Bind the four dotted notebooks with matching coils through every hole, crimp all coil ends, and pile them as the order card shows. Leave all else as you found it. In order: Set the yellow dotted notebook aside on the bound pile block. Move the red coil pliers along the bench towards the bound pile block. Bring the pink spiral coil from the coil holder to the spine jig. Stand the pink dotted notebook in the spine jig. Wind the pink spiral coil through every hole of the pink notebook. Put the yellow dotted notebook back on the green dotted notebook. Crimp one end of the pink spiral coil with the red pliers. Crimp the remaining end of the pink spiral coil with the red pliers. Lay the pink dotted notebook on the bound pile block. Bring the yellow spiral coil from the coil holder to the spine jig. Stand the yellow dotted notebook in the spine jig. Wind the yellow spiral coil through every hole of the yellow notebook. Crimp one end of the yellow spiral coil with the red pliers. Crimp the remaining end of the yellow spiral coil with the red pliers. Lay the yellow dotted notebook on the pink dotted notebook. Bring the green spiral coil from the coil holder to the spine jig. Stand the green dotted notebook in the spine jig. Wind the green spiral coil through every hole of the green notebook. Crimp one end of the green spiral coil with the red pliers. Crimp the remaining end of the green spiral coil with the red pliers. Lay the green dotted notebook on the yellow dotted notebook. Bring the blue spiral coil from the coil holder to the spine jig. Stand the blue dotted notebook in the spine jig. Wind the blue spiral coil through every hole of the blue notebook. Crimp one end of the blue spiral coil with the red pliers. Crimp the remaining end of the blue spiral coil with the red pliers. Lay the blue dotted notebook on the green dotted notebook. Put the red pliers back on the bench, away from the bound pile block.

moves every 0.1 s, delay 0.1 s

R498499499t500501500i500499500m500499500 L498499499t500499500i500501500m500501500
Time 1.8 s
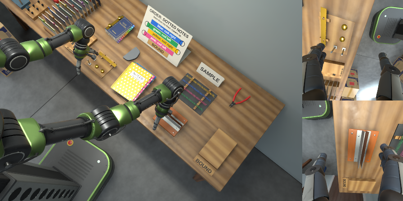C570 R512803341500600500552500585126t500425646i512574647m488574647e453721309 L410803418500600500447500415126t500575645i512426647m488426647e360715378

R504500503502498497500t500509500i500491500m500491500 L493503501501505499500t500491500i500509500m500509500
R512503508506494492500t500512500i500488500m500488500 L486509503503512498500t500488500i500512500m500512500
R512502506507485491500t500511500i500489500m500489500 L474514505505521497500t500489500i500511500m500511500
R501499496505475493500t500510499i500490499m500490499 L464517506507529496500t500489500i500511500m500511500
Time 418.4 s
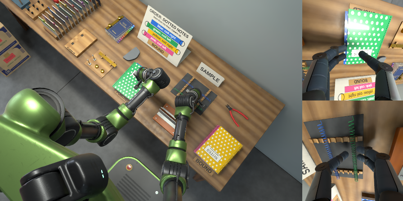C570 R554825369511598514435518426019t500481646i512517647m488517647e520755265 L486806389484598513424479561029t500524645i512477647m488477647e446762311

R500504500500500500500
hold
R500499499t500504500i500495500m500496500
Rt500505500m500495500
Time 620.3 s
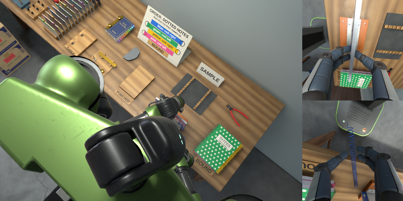C570 R535831287490599503404490525021t500480645i512518646m488518646e546739214 L526796343500600500567500575004t500510644i512489646m488489646e436738294

Rt500504500i500495500m500495500
Rt500504500i500496500m500495500
Rt500502500i500499500m500499500
Rt500508497i500494498m500494498
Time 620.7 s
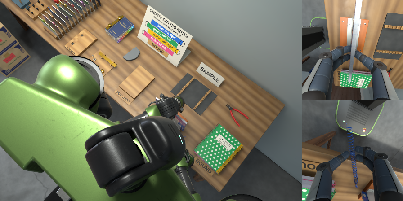C570 R535831287490599503404490525011t500485645i512513647m488513646e546739214 L526796343500600500567500575004t500510644i512489646m488489646e436738294

Rt500501500i500499500m500499500
Rt500505498i500495498m500495498
Rt500508496i500492497m500492497
Rt500511496i500491497m500491497
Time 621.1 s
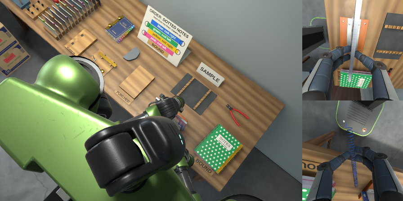C570 R535831287490599503404490525008t500487644i512512646m488512646e546739214 L526796343500600500567500575004t500510644i512489646m488489646e436738294

Rt500509496i500492497
Rt500510496
hold
Rt500509497
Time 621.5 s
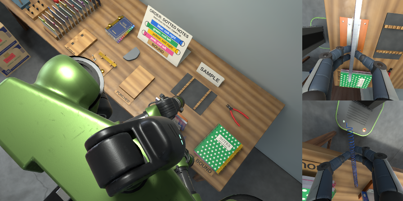C570 R535831287490599503404490525007t500488644i512512646m488512646e546739214 L526796343500600500567500575004t500510644i512489646m488489646e436738294

hold
hold
R499493499t500508497
R500486499t500507497i500493497m500493497
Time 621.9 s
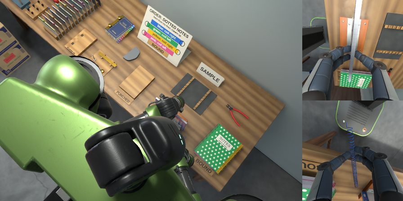C570 R535830287490599503404490525007t500487644i512512646m488512646e546739214 L526796343500600500567500575004t500510644i512489646m488489646e436738294

R501477498
R504472496
R506467494i500494498
R508465492
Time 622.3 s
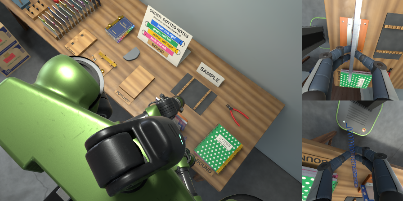C570 R536822286490599503404490525007t500487644i512512646m488512646e546738210 L526796343500600500567500575004t500510644i512489646m488489646e436738294

R508466492
R507470492
R505479495
hold
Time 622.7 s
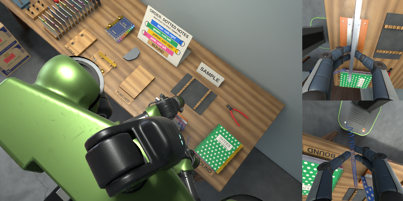C570 R538812284490599503404490525007t500487644i512512646m488512646e547737205 L526796343500600500567500575004t500510644i512489646m488489646e436738294

hold
hold
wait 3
R504496501502496494500
R509493502504492487500i500493497
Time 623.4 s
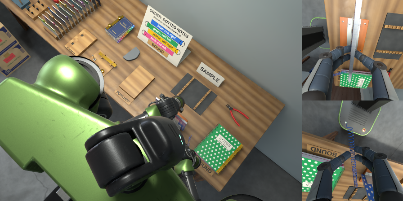C570 R539811284490599503404490525007t500487644i512512646m488512646e547736204 L526796343500600500567500575004t500510644i512489646m488489646e436738294

R515488503506487478500
R519486504507484473500
R522485505508482470500
R523485506508481469500
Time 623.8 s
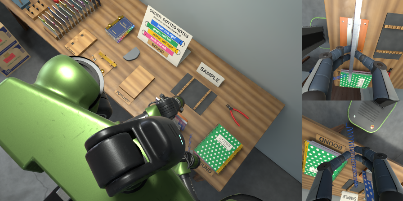C570 R545807285513599510401512511007t500487644i512512646m488512646e553736204 L526796343500600500567500575004t500510644i512489646m488489646e436738294

R524485506508480469500
R524485507508480469500
R524486508508480469500
R523486509508480469500
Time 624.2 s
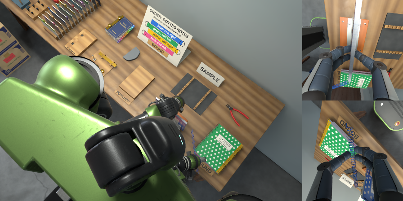C570 R553802288543587525412546492007t500487644i512512646m488512646e559735204 L526796343500600500567500575004t500510644i512489646m488489646e436738294

R523487510508480470500
R522488511508479470500
R522488512508479470500
R521489514508479470500
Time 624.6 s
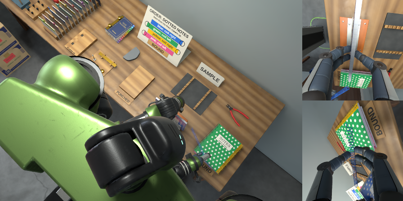C570 R562797292561565545436574479007t500487644i512512646m488512646e562733202 L526796343500600500567500575004t500510644i512489646m488489646e436738294

R519489516509479470500
R517490517509480471500
R513491515508482474500
R509493513506485479500
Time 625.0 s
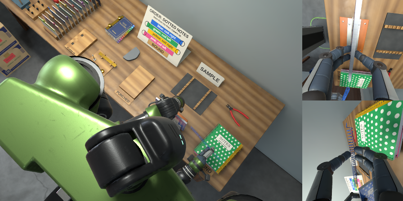C570 R569793298566537565471593477007t500487644i512512646m488512646e556733199 L526796343500600500567500575004t500510644i512489646m488489646e436738294

R505496508504490487500
hold
hold
hold
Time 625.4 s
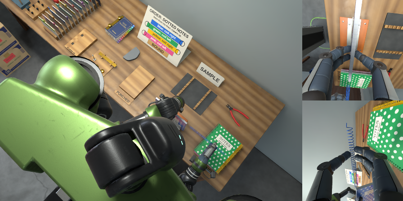C570 R571791301563524574487597479007t500487644i512512646m488512646e551734198 L526796343500600500567500575004t500510644i512489646m488489646e436738294

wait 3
Lt500497499i500503499m500502500
Lt500499500i500501500m500501500
Lt500502500i500498500m500498500
Lt500503500i500497500m500497500
Lt500504500i500496500m500496500
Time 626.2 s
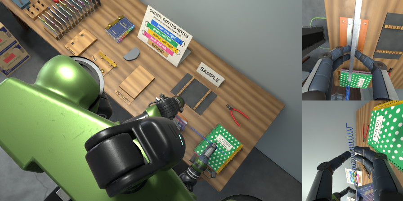C570 R571791301563524574487597479007t500487644i512512646m488512646e551734198 L526796343500600500567500575008t500512645i512488646m488487646e436738294

Rt500507498i500493497m500492497 Lt500509500i500492500m500492500
Lt500509500i500492500m500493500
Lm500494500
hold
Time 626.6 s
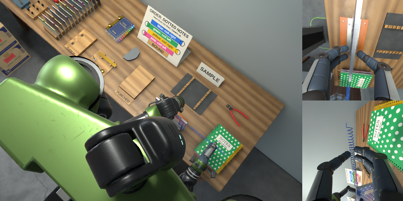C570 R571791301563524574487597479007t500487645i512511646m488511646e551734198 L526796343500600500567500575024t500521645i512480646m488480646e436738294

Li500498500
L505499495t500501501
L513497487
Rt500506497i500494498m500494497 L525495476499499499500
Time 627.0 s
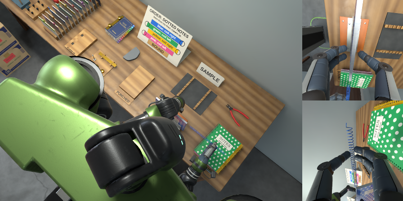C570 R571791301563524574487597479007t500487645i512511646m488511646e551734198 L527796341500600500567500575028t500523645i512478647m488478646e436738295

L535493467
Ri500495498 L542491461499499498500
Rt500507498i500494498m500493498 L544490458499499498500
Rt500509497i500492497m500492497 L543491460496499500500
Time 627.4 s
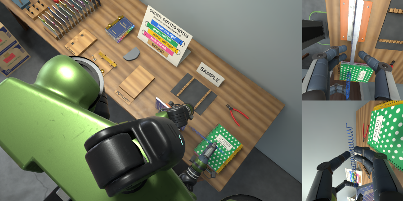C570 R571791301563524574487597479007t500486644i512511646m488511645e551734198 L540793330501600500566499575028t500523646i512478647m488478646e443740301

Rt500510497m500491497 L539492464492499504500
Rt500510496 L530495473487499510500
L520497484481500516500
Rt500508497m500492497 L512499493477501520500
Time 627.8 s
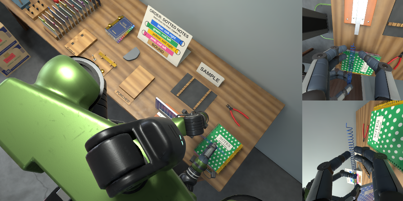C570 R571791301563524574487597479007t500487645i512511646m488511646e551734198 L551792319492599488564514575028t500523646i512478647m488478646e459741304

Ri500493498 L508499498474501521500
L505499499476501520500
Rt500507498m500493497 L504499500479501517500
Ri500493497 L502499499485501512500
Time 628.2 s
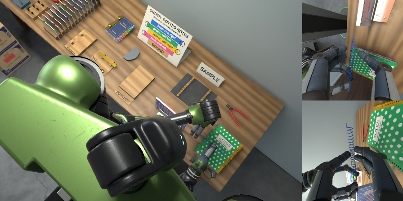C570 R571791301563524574487597479007t500487645i512511646m488511646e551734198 L553791318470587461558549566028t500523646i512478647m488478646e476739308

Ri500494497
Rt500506498i500495498m500494498
Rm500495498
hold
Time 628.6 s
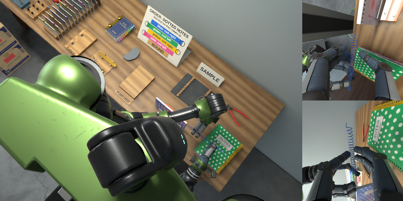C570 R571791301563524574487597479008t500486645i512511646m488511646e551734198 L553791318465582455555557561028t500523646i512478647m488478646e480738309

L499500500
hold
Ri500496498
hold
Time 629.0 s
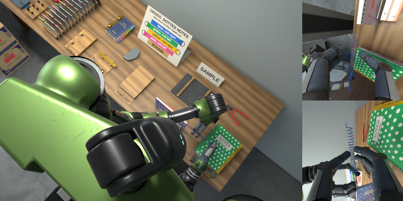C570 R571791301563524574487597479008t500486645i512511646m488511646e551734198 L554791318465582455555557561028t500523646i512478647m488478646e480738310

hold
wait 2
L498499500
Ri500495499 L497499500
hold
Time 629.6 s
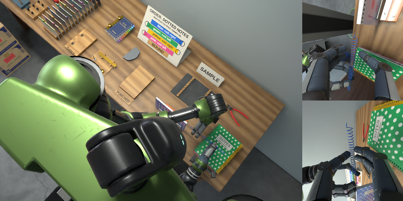C570 R571791301563524574487597479008t500486645i512512646m488511646e551734198 L553791318465582455555556562028t500523646i512478647m488478646e480738309

Rt500507497i500494498m500494498
hold
hold
L501499499
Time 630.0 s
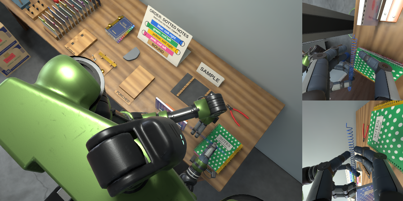C570 R571791301563524574487597479007t500487645i512511646m488512646e551734198 L553791318465582455555556562028t500523646i512478647m488478646e479738309

L503499499499499499500t500495500i500504500m500503501
L503499499t500494500i500510500m500510501
Li500507500
Lt500494500i500505500m500506500
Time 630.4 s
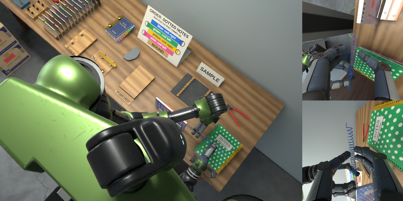C570 R571791301563524574487597479007t500487645i512511646m488512646e551734198 L554791318466582454555557561019t500519646i512483647m488483647e480738310

Lt500497499m500503499
Lt500492497i500506498m500506497
Lt500498499i500501499m500503499
Lt500496499i500503499m500505499
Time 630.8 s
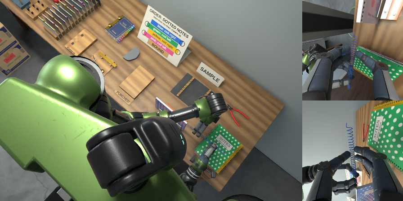C570 R571791301563524574487597479007t500487645i512511646m488511646e551734198 L554791318466582454555557561009t500514645i512487646m488488646e480738310

Lt500492497i500505498m500508497
Lt500489495i500508497m500510496
Lt500490496
Lt500491497i500506498
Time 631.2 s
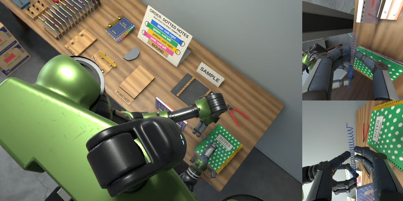C570 R571791301563524574487597479007t500487645i512512646m488511646e551734198 L554791318466582454555557561008t500513644i512488646m488488646e480738310

hold
hold
Rt500503499i500497499m500497499 Lt500492497m500509497
Rt500501500i500499500m500499500 Lm500508497
Rt500498500i500502500m500502500 Lt500493497i500505498
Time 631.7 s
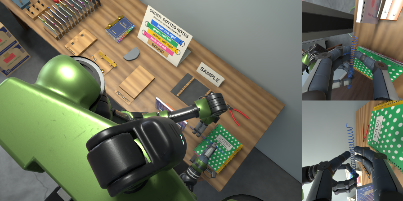C570 R571791301563524574487597479008t500486645i512512646m488512646e551734198 L554791318466582454555557561008t500513645i512488646m488488647e480738310

Rt500497500i500503500m500503500
Rt500496500i500504500m500504500
Rt500494500i500507500m500507500
hold
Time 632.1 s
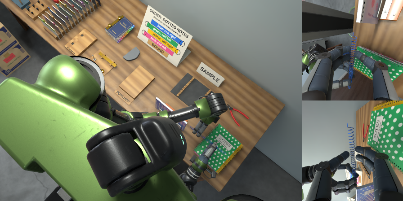C570 R571791301563524574487597479017t500482645i512516647m488516646e551734198 L554791318466582454555557561008t500513644i512488646m488488647e480738310

hold
Rt500498500
Ri500501500m500501500
Rm500501500
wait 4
R498499500
hold
hold
R498499500
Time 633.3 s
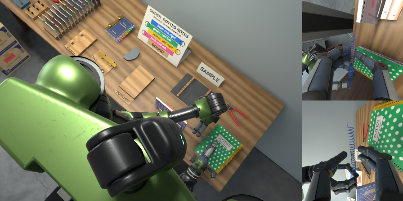C570 R571791301563524574487597479025t500478645i512521647m488521646e551734198 L554791318466582454555557561008t500513644i512488646m488488647e480738310

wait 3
L498499498508500493500
L497498497517499486500
L495498496523499480500
L495497496525498478500
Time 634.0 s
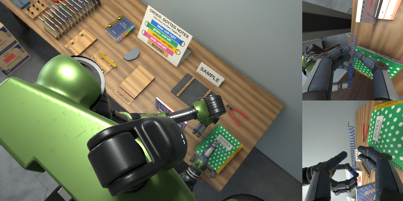C570 R571791301563524574487597479025t500478645i512521647m488521646e551734198 L554791318474589464559545567008t500513644i512488646m488488647e472739306

L495498496525499477500
L496499496526498477500
L496500496526498478500
L496500496526498478500
